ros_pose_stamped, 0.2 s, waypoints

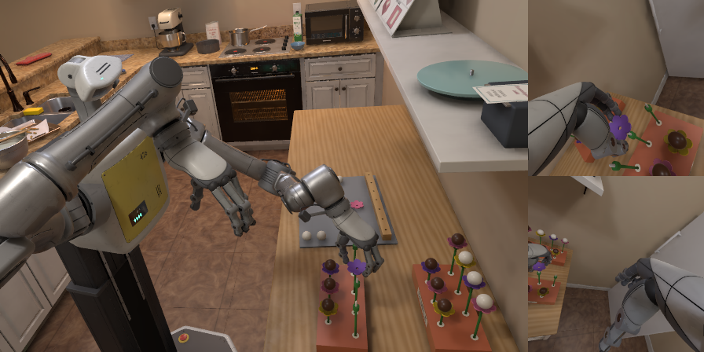R 464 -200 1348, 0 0 -100, 95 -32 0, 104, tips 9 -10 133, 25 112 135, 7 113 135, -11 113 131. L 687 30 1029, 0 0 -100, -93 38 0, 45, tips 13 -19 134, 26 -80 135, 7 -81 135, -11 -45 64. Base. Camera 754 -713 1776, -31 79 -53, 95 30 -11
right_pose: {position: {x: 0.4642, y: -0.1997, z: 1.3478}, orientation: {x: 0.813, y: 0.582, z: 0.001, w: 0.001}}
right_gripper: {position: 0.1037}
right_thumb: {thumb_x: 0.0088, thumb_y: -0.0100, thumb_z: 0.1331}
right_index: {index_x: 0.0249, index_y: 0.1123, index_z: 0.1349}
right_middle: {middle_x: 0.0065, middle_y: 0.1127, middle_z: 0.1353}
right_ring: {ring_x: -0.0114, ring_y: 0.1131, ring_z: 0.1313}
left_pose: {position: {x: 0.6873, y: 0.0303, z: 1.0289}, orientation: {x: -0.558, y: 0.830, z: 0.000, w: 0.000}}
left_gripper: {position: 0.0451}
left_thumb: {thumb_x: 0.0134, thumb_y: -0.0191, thumb_z: 0.1343}
left_index: {index_x: 0.0259, index_y: -0.0799, index_z: 0.1354}
left_middle: {middle_x: 0.0067, middle_y: -0.0808, middle_z: 0.1351}
left_ring: {ring_x: -0.0106, ring_y: -0.0448, ring_z: 0.0639}
base: {forward: 0.0000, left: 0.0000, turn_left: 0.000}

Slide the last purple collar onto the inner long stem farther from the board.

right_pose: {position: {x: 0.4641, y: -0.1998, z: 1.3478}, orientation: {x: 0.813, y: 0.582, z: 0.001, w: 0.001}}
right_thumb: {thumb_x: 0.0088, thumb_y: -0.0099, thumb_z: 0.1331}
right_index: {index_x: 0.0249, index_y: 0.1122, index_z: 0.1349}
left_pose: {position: {x: 0.6881, y: 0.0304, z: 1.0279}, orientation: {x: -0.557, y: 0.830, z: 0.000, w: 0.000}}
left_gripper: {position: 0.0303}
left_thumb: {thumb_x: 0.0114, thumb_y: -0.0261, thumb_z: 0.1333}
left_index: {index_x: 0.0252, index_y: -0.0764, index_z: 0.1348}
left_middle: {middle_x: 0.0069, middle_y: -0.0777, middle_z: 0.1344}
left_ring: {ring_x: -0.0106, ring_y: -0.0443, ring_z: 0.0647}
